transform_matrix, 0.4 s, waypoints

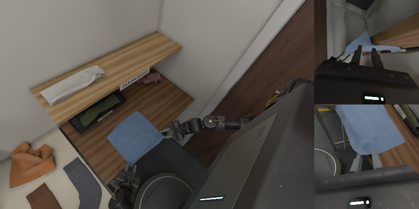R 362 -192 25, 56 56 -61, 82 -31 48, 28. L 360 64 23, 47 -68 -57, 88 41 24, 28. Camera 224 172 868, 30 -49 -82, -73 -67 13
right matrix: -0.084 0.821 0.565 0.362 0.768 -0.307 0.561 -0.192 0.635 0.481 -0.605 0.025; gripper: 0.028
left matrix: -0.071 0.881 0.469 0.360 0.612 0.410 -0.676 0.064 -0.788 0.239 -0.568 0.023; gripper: 0.028

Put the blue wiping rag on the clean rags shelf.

right matrix: -0.045 0.848 0.527 0.349 0.775 -0.304 0.555 -0.209 0.631 0.434 -0.643 0.046
left matrix: -0.095 0.895 0.436 0.350 0.635 0.392 -0.665 0.084 -0.766 0.214 -0.606 0.043
